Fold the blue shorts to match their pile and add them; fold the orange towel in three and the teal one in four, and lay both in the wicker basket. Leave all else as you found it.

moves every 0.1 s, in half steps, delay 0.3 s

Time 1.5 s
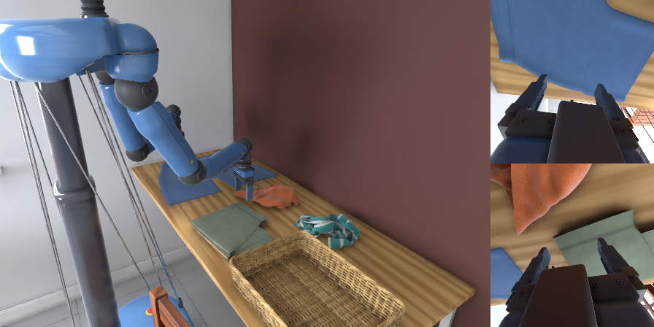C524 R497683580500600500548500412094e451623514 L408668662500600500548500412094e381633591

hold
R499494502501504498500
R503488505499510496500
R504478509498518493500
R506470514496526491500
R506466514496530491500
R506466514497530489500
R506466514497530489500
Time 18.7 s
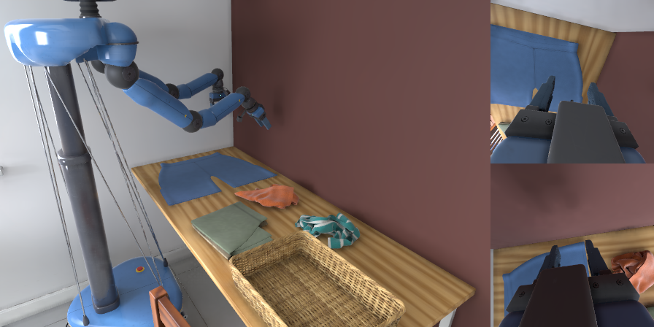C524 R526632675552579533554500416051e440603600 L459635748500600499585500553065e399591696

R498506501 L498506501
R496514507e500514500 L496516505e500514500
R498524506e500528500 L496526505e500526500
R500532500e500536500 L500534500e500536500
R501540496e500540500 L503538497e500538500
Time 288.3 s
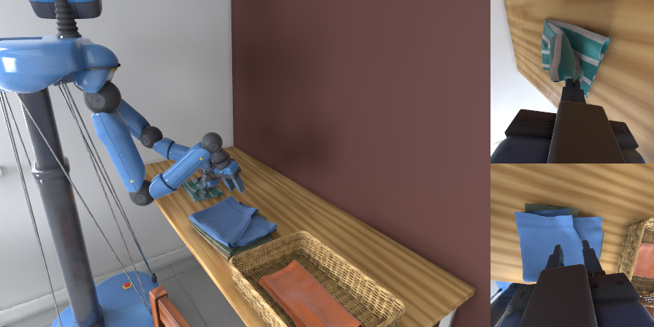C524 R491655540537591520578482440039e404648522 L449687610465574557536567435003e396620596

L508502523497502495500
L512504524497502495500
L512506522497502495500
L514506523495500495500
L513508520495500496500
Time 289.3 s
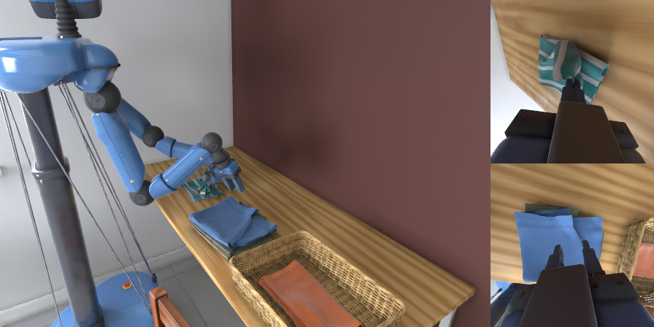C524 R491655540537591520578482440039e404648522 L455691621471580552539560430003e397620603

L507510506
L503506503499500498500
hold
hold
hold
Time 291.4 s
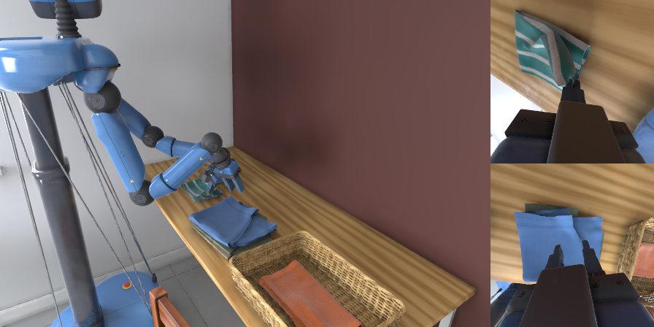C524 R491655540537591520578482440039e404648522 L456692606471591531552542426002e396621602

L500502492
L499502498
hold
hold
L502500499501502498510
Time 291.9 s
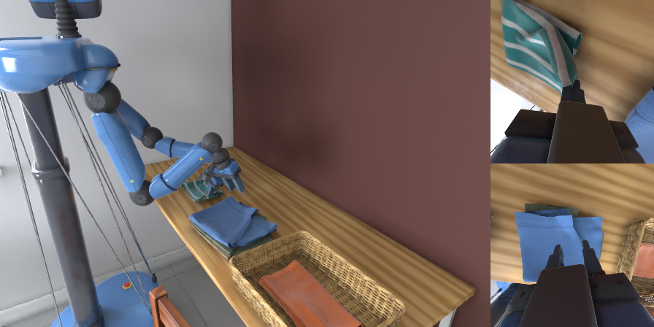C524 R491655540537591520578482440039e404648522 L456693602472593526556537426002e395622602

L502500499501502498512
L502500499499502498500
L503500497499504496520
L503500497
L503500497499502498510
L502502499499504496500
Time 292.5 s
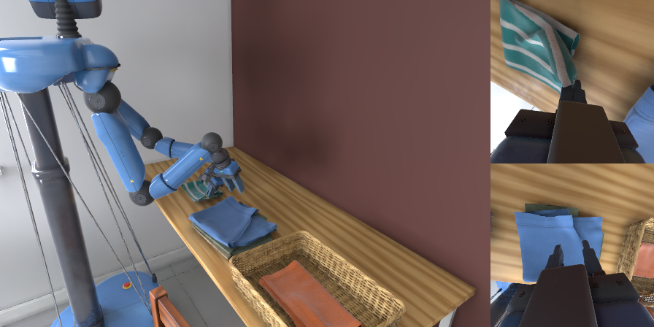C524 R491655540537591520578482440039e404648522 L456693601475593526555536424020e394623601

L502502499
hold
hold
hold
R501502504496494499500 L500492500499502496500
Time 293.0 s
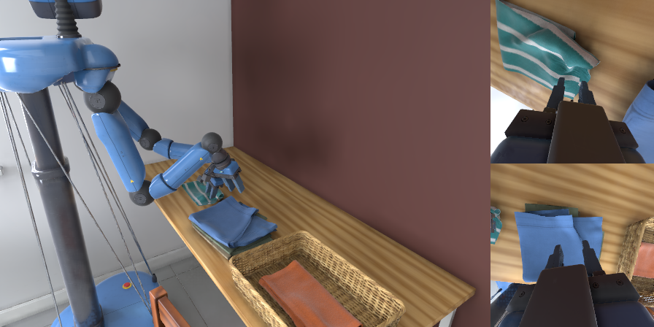C524 R491655540537591520578482440039e404648522 L457693601477594526554535423030e394624601

R502504509494486498500 L501482498498504491503
R502506515490476497500 L497476497499506487500
R503508518486470498500 L495472496501508484500
R505508518486468498500 L495476496499510481500
R505506520487468496500 L493484496500510479500
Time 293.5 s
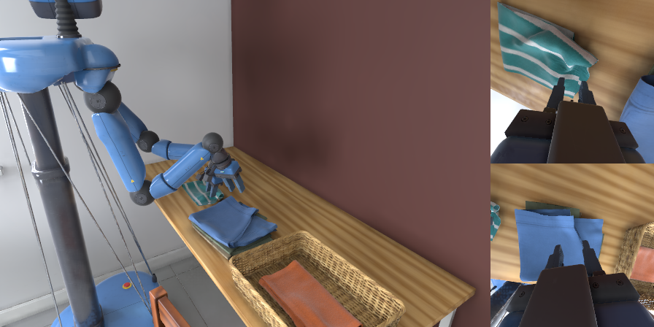C524 R491656542536591520583478449039e405648523 L457690600484595526554531421030e389628602

R503508519487468496500 L490490493503508476500
R505506520487468496500 L488492492504508472500
R505504518487468496500 L484494491502508471500
R503504518488468497500 L480494490502508471503
R503506519488468497500 L476496489504510472500
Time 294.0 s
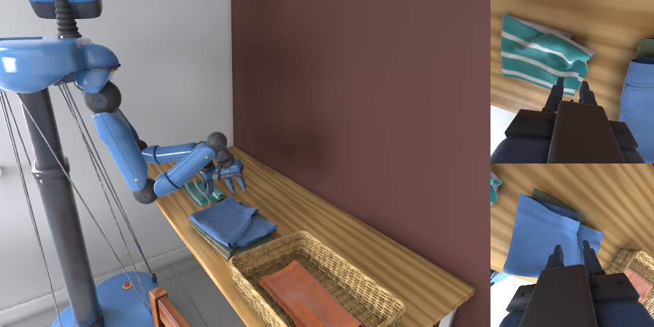C524 R493659547533593518594471481039e407647525 L455686599508596528552520417033e374639603

R505506518488470497500 L474496490504510472500
R504502514490476497500 L476496489502506478500
R503500511492482498500 L481498493501504484500
hold
R499500502500498500500 L498500499
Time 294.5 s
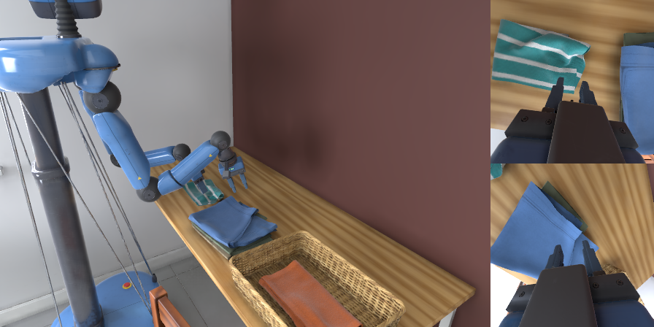C524 R494660552530594517594467511039e410647526 L448684596534590528549509413036e355647605

L501500498500500500500
L501500498
hold
R500500500
hold
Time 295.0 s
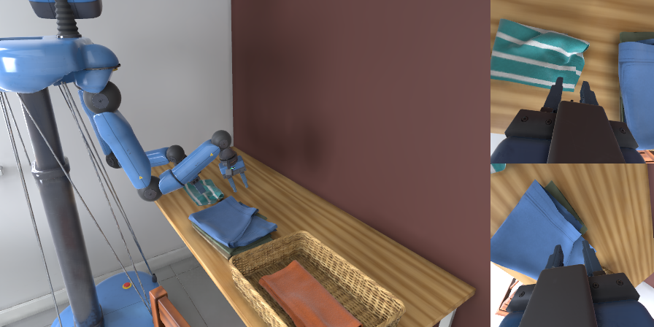C524 R494660553530594517593467516039e410646527 L447684595538588528548507413036e352648606

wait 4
R499498498
hold
R498500499
hold
hold
hold
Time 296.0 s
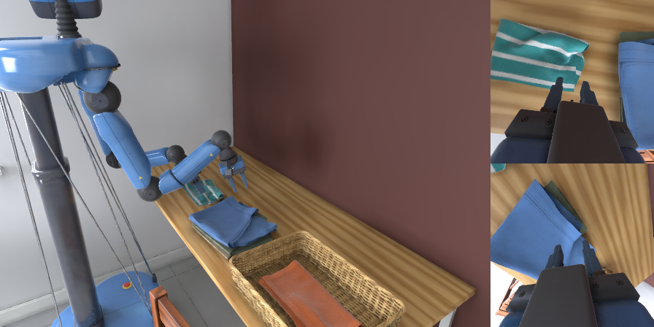C524 R494660553530594517593467516039e410646527 L447684595538588528548507413036e352648606

L499500502 B500499500
L497500503 B500498500
L496498505 B500497500
L495498505 B501496500
L494500507 B501495500
L493500510 B501494500
L492500512 B501493501
L490500512 B501492501
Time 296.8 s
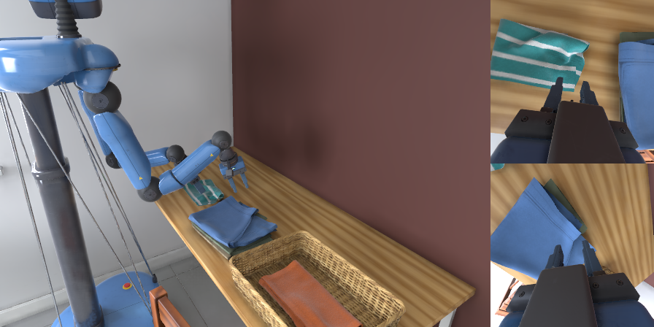C524 R495660552530594517593467516039e411646525 L447684595538588528548507413036e351648605

L488500513 B501491501
L487500515 B501490500
L487500515 B502489500
L487500517 B502488501
L486500519 B502487501
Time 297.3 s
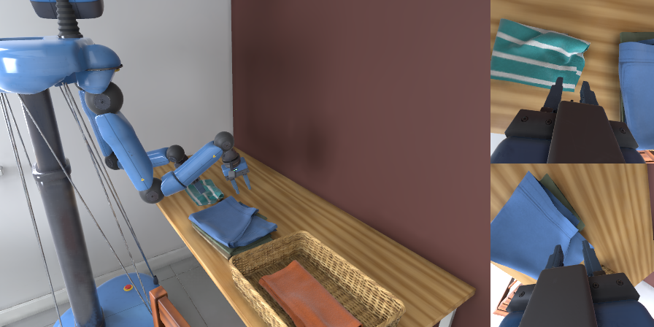C524 R498660548530594517593467516039e414646522 L447684596538588528548507413036e351649603

L484500520500502500500 B502487501
L482500520 B502486501
L483498522 B502486501
L481500524 B502485500
L481500522 B502485500
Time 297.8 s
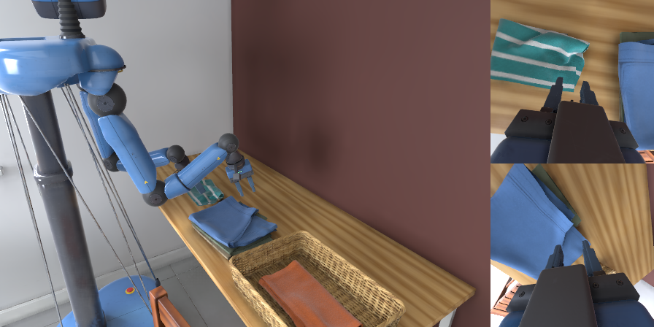C524 R502660543530594517593467516039e419646516 L447684596538588528548507412036e350650600

L483500524 B502484501
L483498524 B502484501
L481500524 B502484501
L480500526 B502484501
L480500526 B502483501
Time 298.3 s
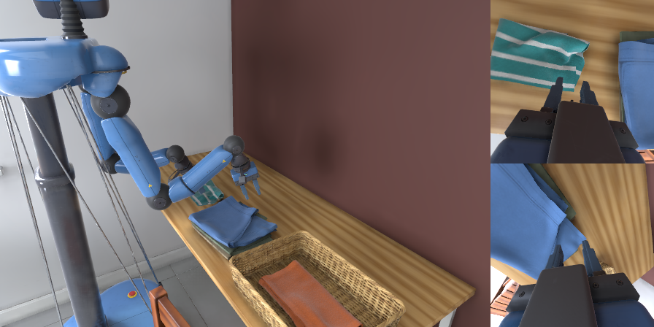C524 R507660537530594517593467516039e424646509 L447684595538588528548507413036e349651595

L480500526 B503483501
L481500524500502500500 B503484501
L481500524 B502484501
L481498524 B502484501
L481498524 B502485501
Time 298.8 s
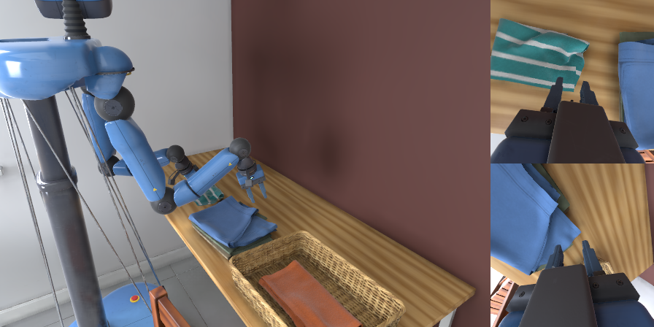C524 R513660530530594517593467517039e430646502 L447684595538588528548507413036e348651589

L483500522 B502485501
L483500522 B502485501
L483500522 B502486501
L484500520 B502487501
L484500518 B502487501
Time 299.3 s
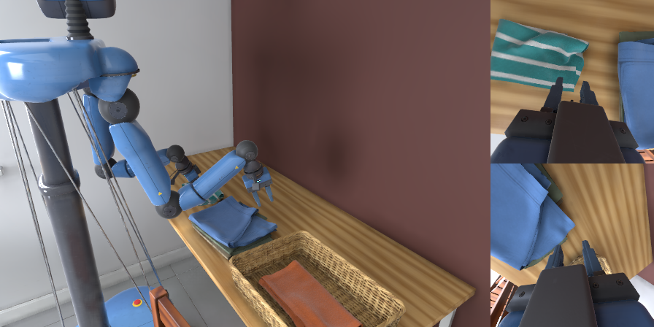C524 R518660524530594517593467517039e435646495 L447684595538588527548506412036e347651582

L484498518 B502488500
L487500517 B501489500
L487500515 B501490501
L487500515502502501500 B501491501
L490500514 B502492500
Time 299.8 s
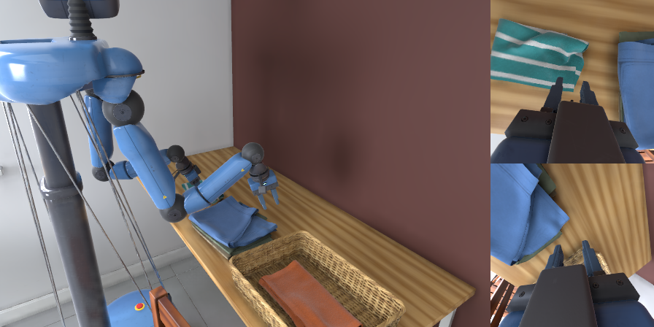C524 R523660518530594517593467517039e440646490 L448684595538588527548506413036e347650576

L492500512 B501492500
L493500510 B501493501
L494498507 B501495501
L495498505 B501496500
L495500505 B500497500
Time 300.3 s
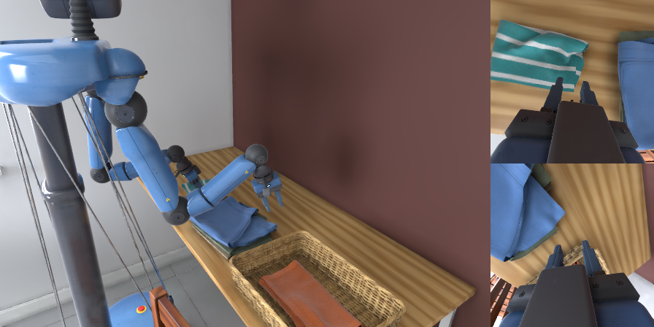C524 R526660515530594517593467518039e443646487 L448684595538588528547507412036e347650571

L496500505 B500498500
hold
hold
R496500513498492501500 L500500500
R492502527494484500500
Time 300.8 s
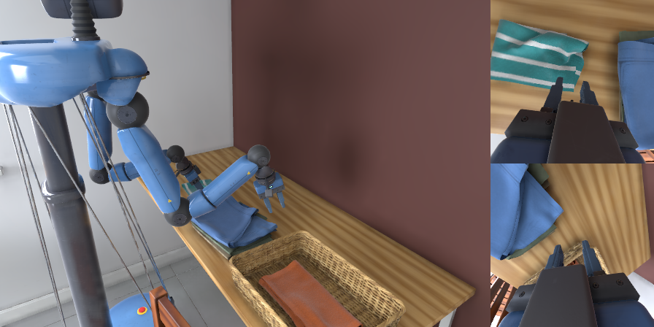C524 R527660513530594517593467518039e444646486 L447684595538588528547507412036e348650570

R486502542491478502500 L500502500
R481502551489472503500
R480502555489468503500 L500502500
R480504557489466501500 L500502500
R478504556489468501500 L500504500
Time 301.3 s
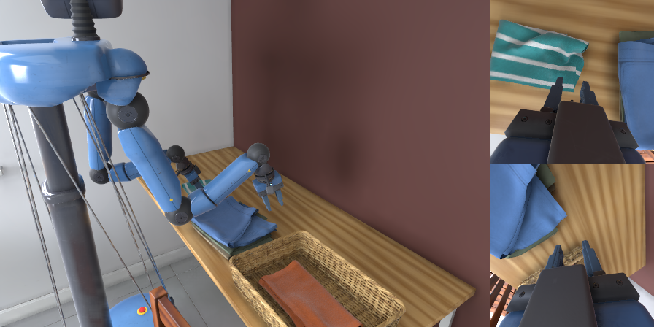C524 R525661521526595516590470532039e445646489 L448684595538588528547507412036e348650570

R476504556489468503500
R476504556489468503500 L498502499
R474504555489468503500 L499504498
R472504554489468503500 L501504498
R470506556489468501500 L500502500
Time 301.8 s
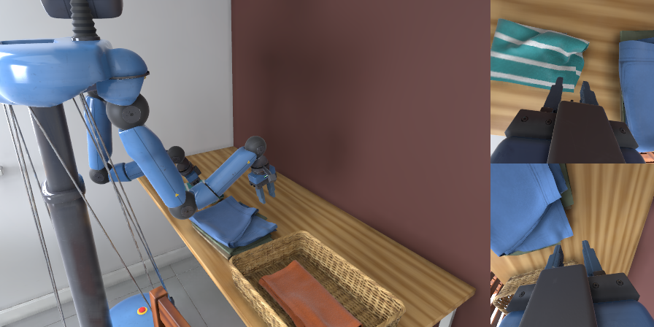C524 R519662536520597513575477561039e447644496 L448685595538588528547507412036e347650570

R468506555493466502500 L500502500
R468504555496466505500 L500504500
R465504557496466505500 L501506498
R465506559497466503500 L501506498
R463506558499466504500 L500506500
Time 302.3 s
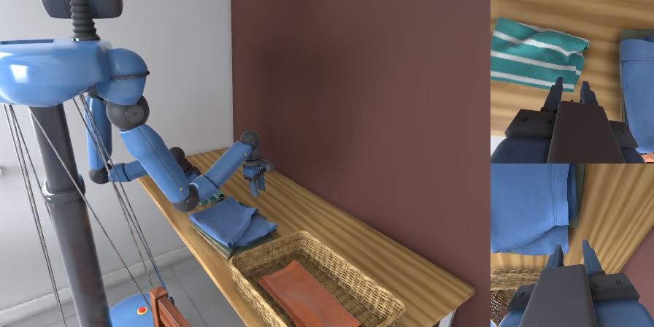C524 R510663552514599509552485584039e447642503 L447686595538588528547507412036e347650570

R463504558499466504500 L500506500
R461506557499466504500 L499506498
R461508557497468503500 L499506498
R461508556497468503500 L501506498
R461510556498466506500 L501506498
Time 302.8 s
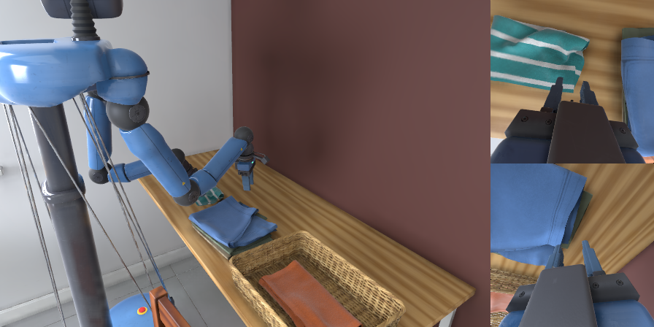C524 R500665568507599509522489597039e446640510 L448688595538588528548507412036e347650570

R461510556498466506500 L501506498
R460514553499468504500 L500508500500498500500
R458520553499470502500 L500508500
R457528550500470500500 L501508498
R455536548500472500500 L501508498
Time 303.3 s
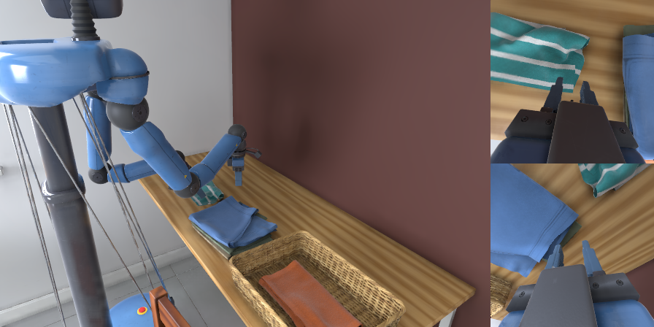C524 R489668584500600508490492599039e445636519 L448690594538588528548507412036e347650570

R456540544500474500500 L501508498
R456544539500476500500 L499510498
R459544536500476500500 L499510498
R467536530502480501500 L500508500
R476524520502488501500 L500504500
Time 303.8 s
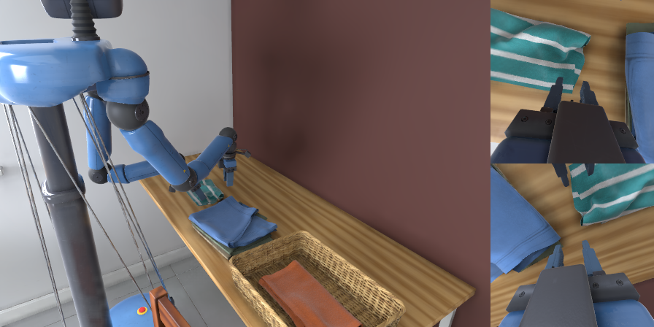C524 R477678597498600506464493593039e441634525 L448693594538588528548507413036e346649570

R487512509500494500500
hold
R500500500
hold
R500500500500500500503 L500500500500500500503
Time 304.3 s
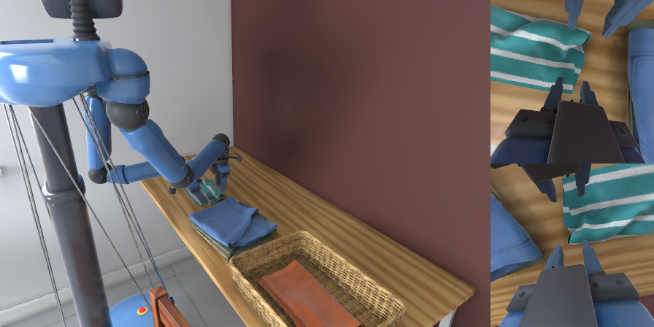C524 R470685603497600506452493587039e439633527 L448694594538588528548507413036e346649570

R496502499499500504500 L500504500
R492504498498500508505 L498508501
R487508496495500511500 L495512503
R483510495492498512500 L495514503
R483512495492498514500 L498514501
R487514494492500512500 L498514501
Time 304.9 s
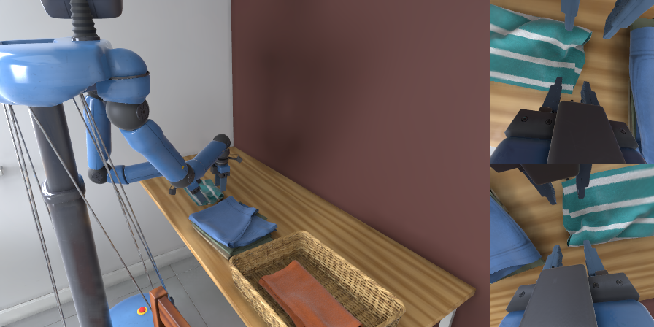C524 R468686603491600504452493588044e440633528 L447696594538588528548507413039e346649570

R489518495495500509500 L498514501
R489518495496500507503 L500514500
R491518495496500505500 L500512500
R495520496499500504500 L500510500
R501520498
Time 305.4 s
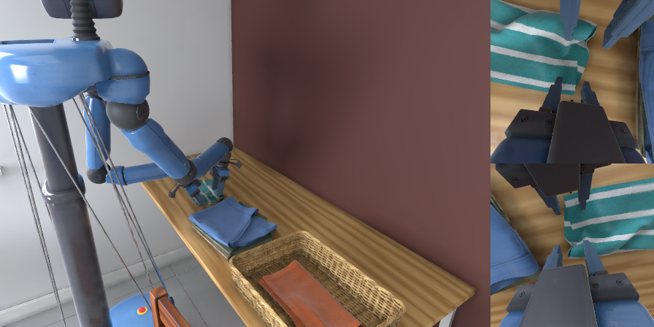C524 R464691601481598497452493588044e441630531 L447700595538588528548507413039e345649570

R506520502501500496500 L500504500
R512516508504500495500
R516514511504500495500
R520512512504500493500
R520512510505500491500
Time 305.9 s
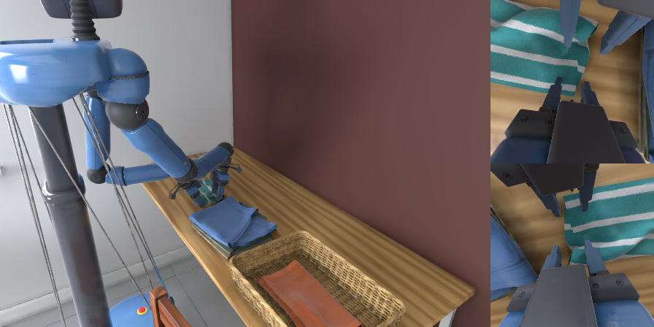C524 R465696601481598498452493588047e442630531 L447701595538588528548507413039e345649570

R520510510505500491500
R520510512505500491500
R520512512507502490500
R516514509508502488500
R509514505505500491500
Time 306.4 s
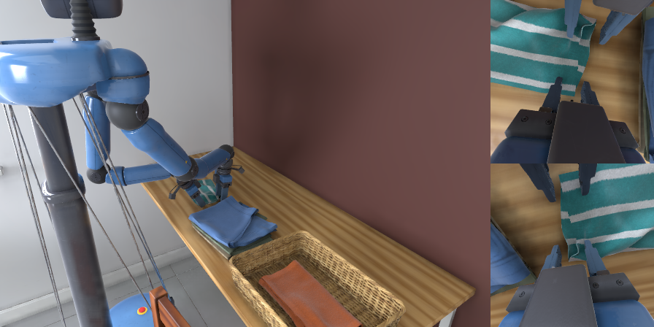C524 R470700605489599502452493587047e443628533 L447701595538588528548507413039e345649570

R505510504504500493500 L500504500500500500500
R504506501
hold
hold
hold
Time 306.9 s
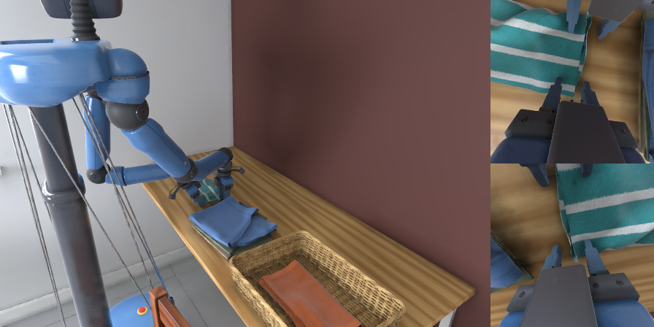C524 R473703606497600506452493587047e441630531 L447701595538588528548507413039e345649570

R499502502500500500493 L498504501499500502495
R497502503500500500486 L496504505500500500490
R496502505 L496504507
R496502507500500500479 L496504507501500502492
R495502509 L496504507
R495500509500500500486 L496502505500500500492
R498500508 L496502505
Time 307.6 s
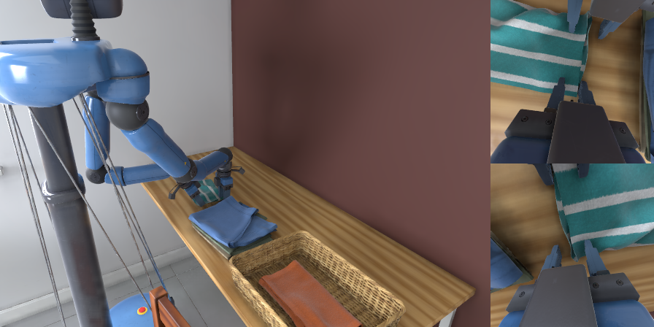C524 R473703606497600506452493587041e441629532 L446701595539588528548507413023e345649569

R498500506500500500490 L496504505499500502495
R496500505500500500490 L496502505
R496500505500500500497 L496502505500500500497
R498500506 L496502505
R496502505 L496504505500500500495
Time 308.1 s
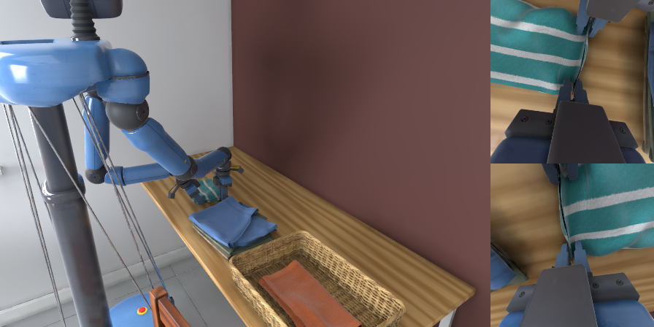C524 R472703608497600506452493587010e441628534 L446701597538588528548507413010e344649569

R496502507 L496504507
R496502505 L496502507
hold
hold
hold
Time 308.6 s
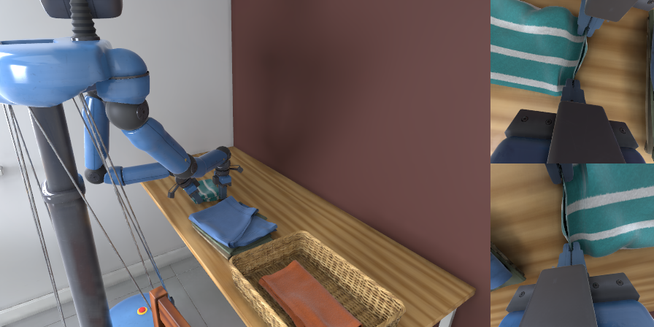C524 R471702610497600506452493587006e441627535 L445701598539588528548507413002e343649568

R499492502502500501500 L498494501499500502500
R499482504503500503500 L498484501501500502500
R499470504505500504495 L497470503505500504500
R497462503505500504500 L497460503507500504500
R496460505505500504500 L497458503507500504500
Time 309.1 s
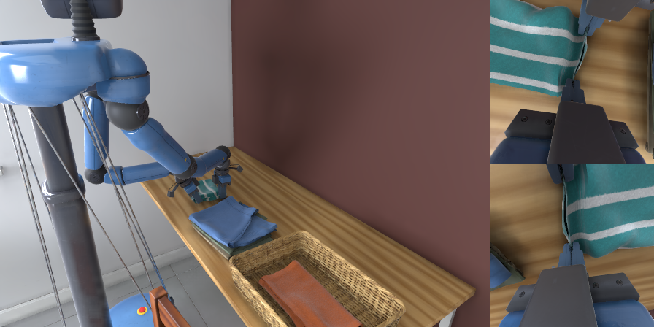C524 R470701611496600507452492587005e441627534 L444699599538588529548508413002e344649568

R496458507507500504500 L496458505507500504500
R495458509507500504500 L496458507507500504500
R495460511507500504500 L495458509507500504500
R492460512509500505500 L495460511507500504500
R492462512509500505500 L494462513509500505500
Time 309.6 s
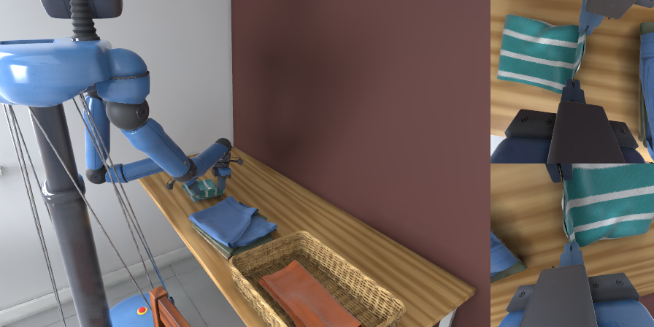C524 R469689612492599514452485586003e441630532 L443688600534587535548516413002e345649569

R491462516507500504500 L492462514509500505500
R491460518507500504500 L492462514507500504500
R491462518507500504500 L491462518507500504500
R488464520507500504500 L491462518509500505500
R488464521507500504500 L488464520507500504500
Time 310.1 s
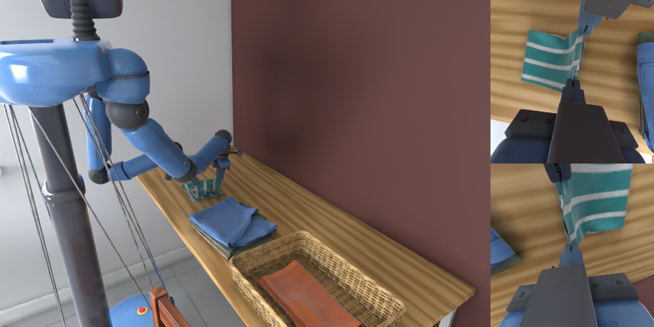C524 R467678616489597521453476585003e441629532 L441677604531586541547524415002e347650569

R487466523505500504500 L488466521505500504500
R487468525505500504500 L487470525
R484470527 L487470525504500501500
R484472529504500501500 L484472527506500502500
R483472531506500502500 L484474529505500504500
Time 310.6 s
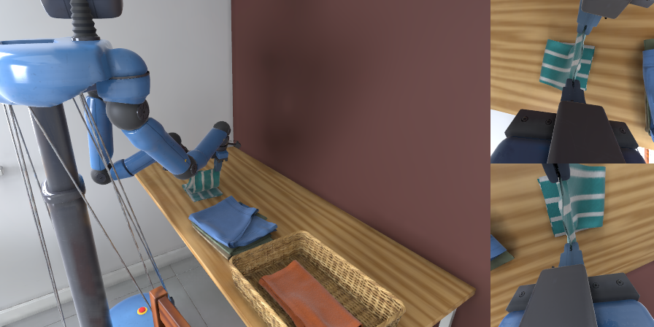C524 R464669623485595526454470584003e441627535 L438668610528584545546530416002e350650569

R483476531505500504500 L484476529503500503500
R483478531 L483476531504498501500
R483480531 L483478531
R482480532 L483482531500500500500
R482482534 L482484532
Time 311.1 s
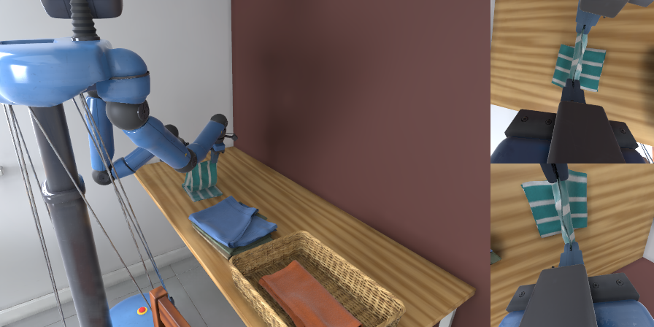C524 R459662631483594529455466582003e441622541 L434660618527583548545533417002e351650568

R480486534499500498500 L482486532
R482490534 L482490534498500499500
R480496534498500499500 L480496534
R480500534498500499500 L480500534499500498500
R482502534497500497500 L482502534497500497500
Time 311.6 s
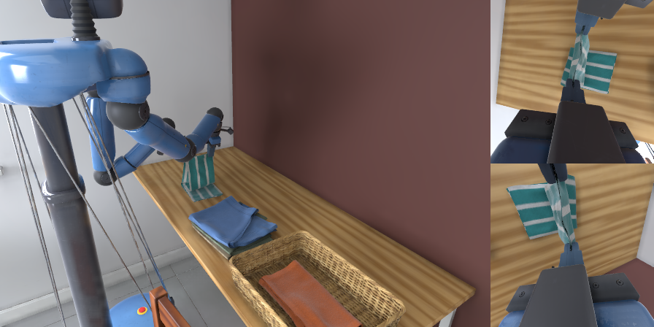C524 R454658641484595529454468583003e439614548 L429656627527584547545532417002e354650567

R486504527 L484504527
R491504518 L489504518498498499500
R495502509500500500500 L495502509
L499500502
hold
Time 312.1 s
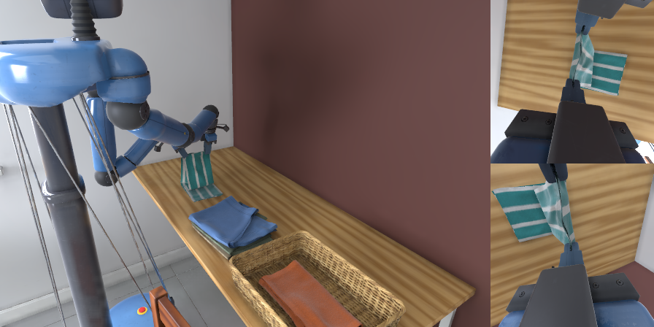C524 R450659649486595526454470584003e437603556 L424657635529584545546529416002e355650566

hold
hold
R498492499502500501500 L499492502502500501500
R498484501503500503500 L499484502505500504500
R497476503507500504500 L497476503509500505500
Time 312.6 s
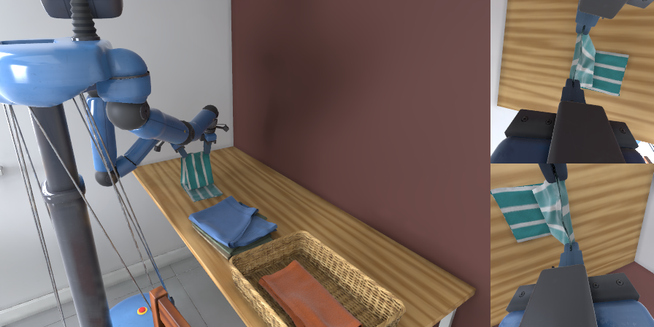C524 R449659649486595526454470584003e437602556 L424657635529584545546529416002e355650566

R496470507511500505500 L496470507511500505500
R495468509510500507500 L495466509510502507500
R494466513510500507500 L493466510510500507500
R491468516511500505500 L491470516511500505500
R491472518511500505500 L490474520511500505500
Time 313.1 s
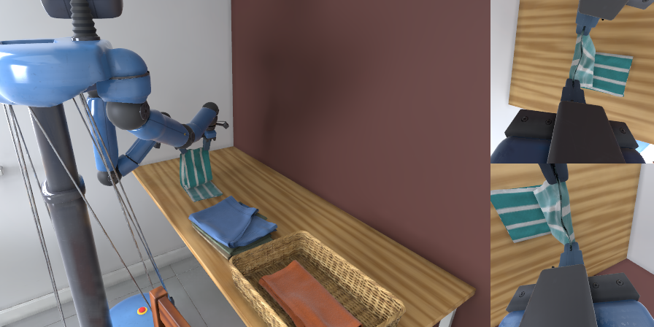C524 R448652650482593533455463581003e438605555 L423650637525582552544538419002e358651568

R488478521512500508500 L488476521512500508500
R487484525512500508500 L485484525512500508500
R486498527509500505500 L484498527509500505500
R485510525507500504500 L485510525508500502500
R488520521506500502500 L488520521505500504500
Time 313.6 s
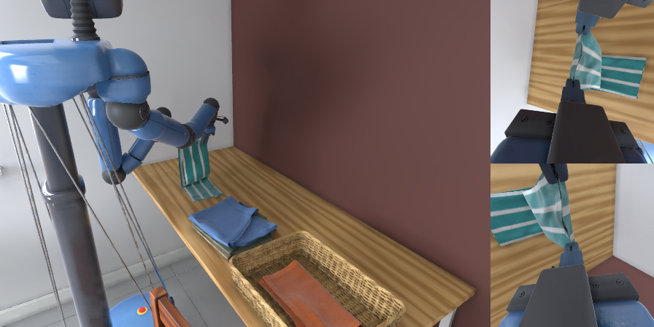C524 R446645656476587542458452577003e438604555 L420644642520577560542549423002e360651570

R489524516506500502500 L491524516503500503500
R493528510 L495528509
R497530503 L497530503502500501500
R499524502 L498524499
R500518500 L498518499
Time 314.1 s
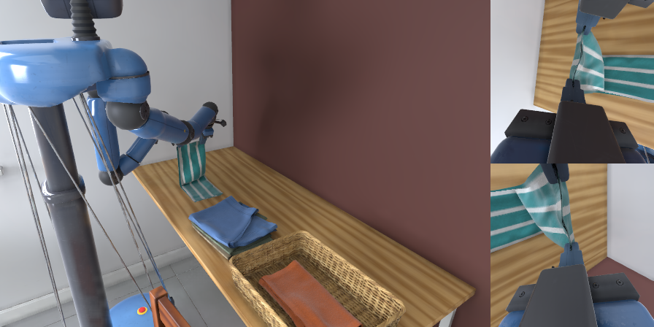C524 R442651661474585546459447574003e437601557 L417649648519575563540553425002e357651567

R500508500 L500510500
hold
hold
hold
hold
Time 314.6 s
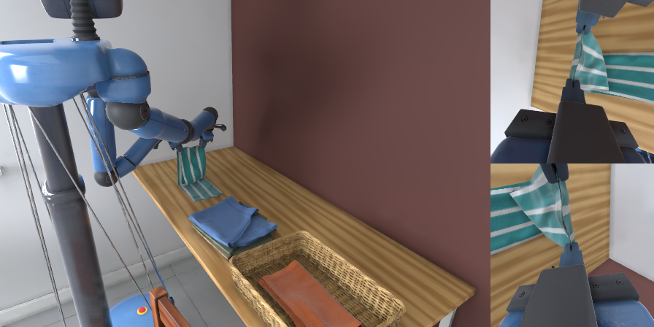C524 R442655662474585546459447574003e437601557 L417654648519575564540553426002e355650565

hold
hold
hold
hold
hold
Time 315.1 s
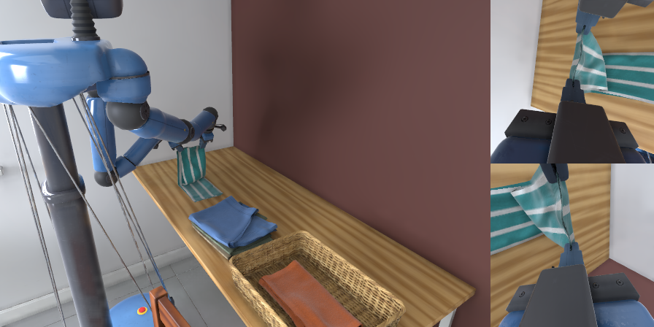C524 R442655662474585546459447574003e437601557 L417654648519575564540553426002e355650565

hold
R505500491 L505500491
R509500482 L509500482
R514502473498500499500 L514502473498500499500
R518504466496500499500 L518504466497500497500
R521506462 L519506464
R521508464498500499500 L519508464498500499500
